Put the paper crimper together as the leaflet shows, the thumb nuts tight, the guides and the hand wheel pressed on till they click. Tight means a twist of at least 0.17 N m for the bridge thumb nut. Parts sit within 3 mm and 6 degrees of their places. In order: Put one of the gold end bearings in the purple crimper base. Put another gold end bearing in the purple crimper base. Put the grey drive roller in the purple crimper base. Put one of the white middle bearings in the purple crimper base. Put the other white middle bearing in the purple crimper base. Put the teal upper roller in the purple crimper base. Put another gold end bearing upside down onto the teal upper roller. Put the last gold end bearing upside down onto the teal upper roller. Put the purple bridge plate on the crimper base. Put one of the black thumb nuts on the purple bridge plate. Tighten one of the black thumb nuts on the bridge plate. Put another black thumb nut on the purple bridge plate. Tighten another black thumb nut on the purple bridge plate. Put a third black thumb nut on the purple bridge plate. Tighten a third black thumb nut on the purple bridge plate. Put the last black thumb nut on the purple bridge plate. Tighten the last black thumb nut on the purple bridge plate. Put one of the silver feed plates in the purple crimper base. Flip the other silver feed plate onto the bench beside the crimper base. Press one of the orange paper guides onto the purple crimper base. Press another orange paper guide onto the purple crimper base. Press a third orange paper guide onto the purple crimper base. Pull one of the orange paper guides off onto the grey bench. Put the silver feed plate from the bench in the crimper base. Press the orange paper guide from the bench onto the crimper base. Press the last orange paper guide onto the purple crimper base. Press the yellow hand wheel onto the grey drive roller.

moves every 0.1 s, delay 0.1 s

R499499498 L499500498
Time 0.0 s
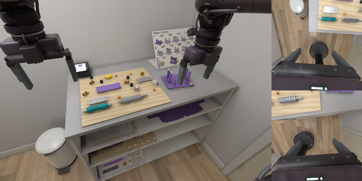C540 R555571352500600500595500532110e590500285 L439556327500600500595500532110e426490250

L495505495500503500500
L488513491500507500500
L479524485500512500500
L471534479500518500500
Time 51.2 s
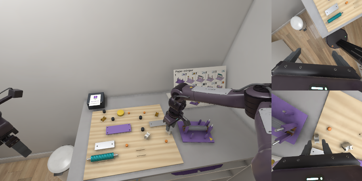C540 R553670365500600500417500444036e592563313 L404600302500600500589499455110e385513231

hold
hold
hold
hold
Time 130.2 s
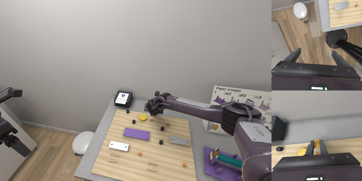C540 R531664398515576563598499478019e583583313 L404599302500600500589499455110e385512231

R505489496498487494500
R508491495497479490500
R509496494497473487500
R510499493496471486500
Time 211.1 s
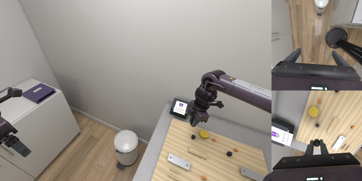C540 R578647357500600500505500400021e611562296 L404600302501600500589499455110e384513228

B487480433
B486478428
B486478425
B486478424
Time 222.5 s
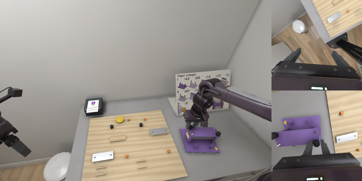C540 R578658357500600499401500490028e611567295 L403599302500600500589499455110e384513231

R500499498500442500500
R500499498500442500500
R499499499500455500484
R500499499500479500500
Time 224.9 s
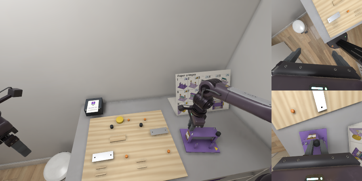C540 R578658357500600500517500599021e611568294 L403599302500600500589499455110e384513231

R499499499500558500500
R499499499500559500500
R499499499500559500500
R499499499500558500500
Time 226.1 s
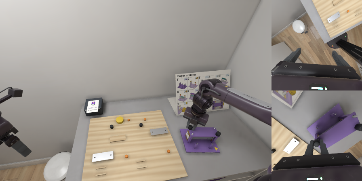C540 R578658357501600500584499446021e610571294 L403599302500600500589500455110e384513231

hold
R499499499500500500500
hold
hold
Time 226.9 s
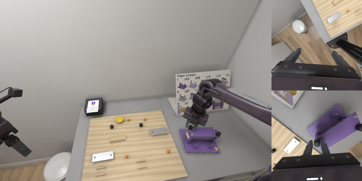C540 R578658357501600500584500446028e610571294 L403599302500600500589499455110e384513231

R501499497500496500500
R500499498500475500500
R500499498500453500500
R499499499500444500500
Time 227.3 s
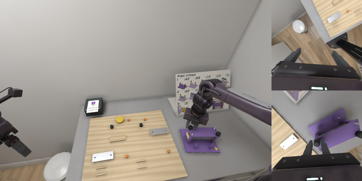C540 R578658357500600500595500470028e611571294 L403599302500600500589500455110e384513231

R499499499500442500500
R499499499500442500500
R500499498500441500500
R500499498500441500500
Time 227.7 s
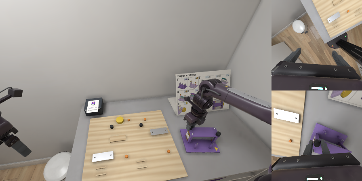C540 R578658357500600500584500554028e611570294 L403599302500600500589499455110e384513231

R500499499500442500500
R500499499500442500500
R500499499500442500500
R500499499500442500500
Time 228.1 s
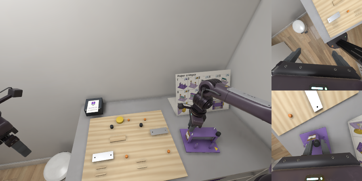C540 R578658357500600500511500599028e611570295 L403599302500600500589499455110e384513231

R500499498500441500500e499495503
R499499498501441500500
R499498499501442500500
R500499498500442500500
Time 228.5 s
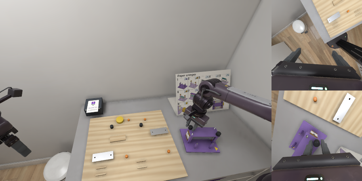C540 R578658357500600500429500571028e611567295 L403599302500600500589499455110e384513231

R500499499500442500500
R500499499500442500500
R499499499500441500500
R499499498500441500500
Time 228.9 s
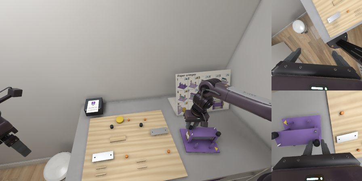C540 R578658357500600500401500490028e611567295 L403599302500600500589499455110e384513231

R499499498500442500500
R500499499500442500500
R500499499500446500484
R500499498500466500500
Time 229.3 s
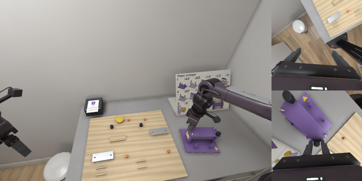C540 R578658357500600500445500417028e611566295 L403599302500600500589499455110e384513231

R499499499500488500500
R499499499
hold
hold
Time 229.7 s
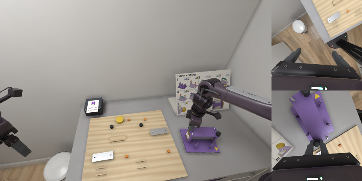C540 R578658357500600499462500407021e611566296 L403599302500600500589499455110e384513231

R500499498500504500500
R500499498500525500500
R499499498500547500500
R499499498500556500500e498499503
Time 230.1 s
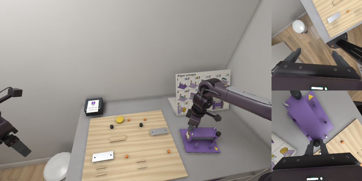C540 R578658357500600500439500420021e611566295 L403599302500600500589499455110e385513231

R499499498500558500500
R499499498500559500500
R499499498500559500500
R499499498500558500500
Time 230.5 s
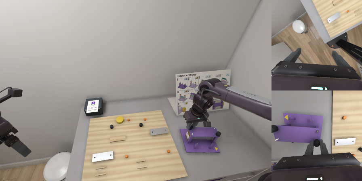C540 R578658357500600500400500496021e611566295 L403599302500600500589499455110e384513231

R499499498500558500500
R499499498500558500500
R499499498500558500500
R499499498500559500500
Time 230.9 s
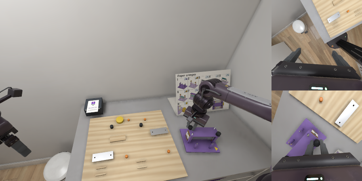C540 R578658357500600500434500575021e611568295 L403599302500600500589499455110e384513231

R499499498500559500500
R499499498500558500500
R499499499500558500500
R499499499500559500500
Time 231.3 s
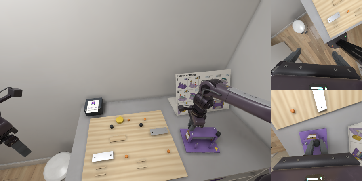C540 R578658357500600500517500599021e611569294 L403599302500600500589499455110e384513231

R499499499500559500500
R499499499500558500500e497501504
R499499499500558500500
R499499499500558500500
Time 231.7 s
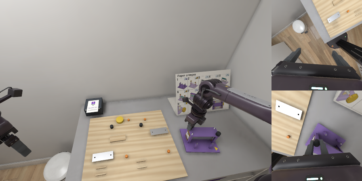C540 R578658357500600500587500549021e611570294 L403599302500600500589500455110e384513231

R499499499500558500500
R499499499500559500500
R499499499500555500500
R499499499500534500500
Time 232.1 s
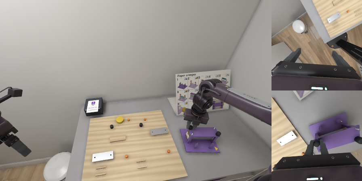C540 R578658357500600500593500464021e611571294 L403599302500600500589499455110e384513231

hold
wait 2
R499499499500500500510
R499499499500500500507
hold
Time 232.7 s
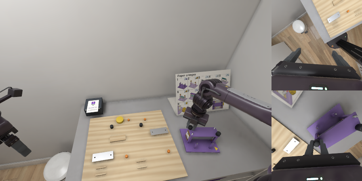C540 R578658357500600500584500446021e610572294 L403599302500600500589499455110e384513231

hold
hold
hold
R501499498501487500500
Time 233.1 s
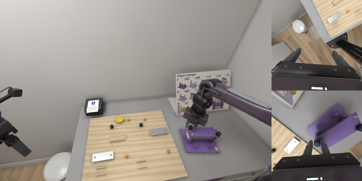C540 R578658357500600500584500446028e610572294 L403599302500600500589499455110e385513231

R501499498501463500500
R500499498500447500500
R499498499500443500500
R499499499500442500500
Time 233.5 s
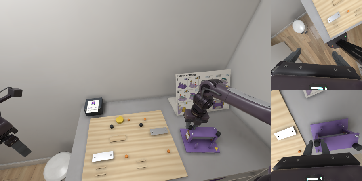C540 R578658357500600500600500502028e611571294 L403599302500600500589500455110e384513231

R499499499500441500500
R500499499500441500500
R500499498500442500500e499497502
R500499498501442500500
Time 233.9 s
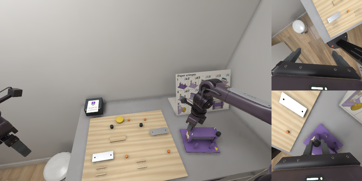C540 R578658357500600500561500579028e611570294 L403599302500600500589499455110e385513231

R500499498501442500500
R499499498500442500500
R499499499500441500500
R499499499500441500500
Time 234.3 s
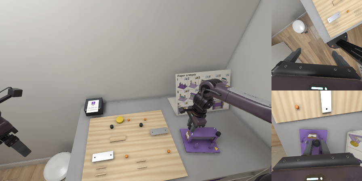C540 R578658357499600500478500597028e611569294 L403599302500600500589500455110e384513231

R500499499501442500500
R500499499501442500500e499497502
R500499498500441500500
R499498499500441500500
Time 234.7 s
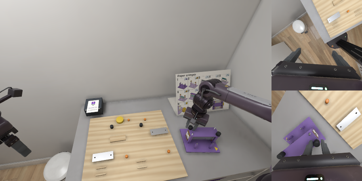C540 R578658357500600500410500544028e611568295 L403599302500600500589499455110e384513231

R499499499500442500500
R500499498501442500500
R500499498501441500500
R500499498500442500500
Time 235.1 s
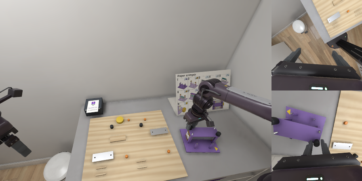C540 R578658357500600500409500457028e611567295 L403599302500600500589499455110e385513231

R499499499500442500500
R499499499500441500500e498495504
R499499499500442500500
R500499499500455500484
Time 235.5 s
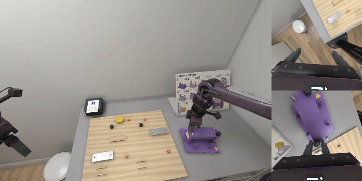C540 R578658357500600500476500403028e611565296 L403599302500600500589499455110e384512231

R500499498500478500500
hold
hold
hold
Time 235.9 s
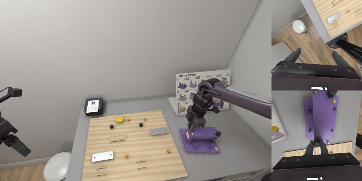C540 R578658357500600500506500400021e611565296 L403599302500600500589499455110e384512231

hold
R500499499500513500500
R500499499500537500500
R500499499500553500500
R500499498500558500500
